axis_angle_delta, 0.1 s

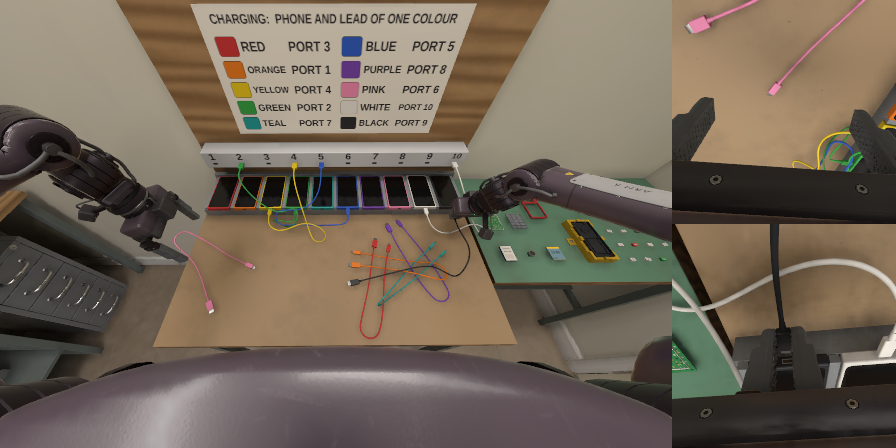R 570 -395 49, 39 0 -92, 0 100 0, 11. L 413 358 178, 3 -25 -97, 99 12 0, 110. Base. Head 0 55. Camera 127 0 637, 57 0 -82, 0 -100 0

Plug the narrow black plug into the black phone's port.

right position: 0.6 0.1 0.1; gripper: 0.0
left position: 0.0 0.0 0.0
base: 0.0 0.0 0.0
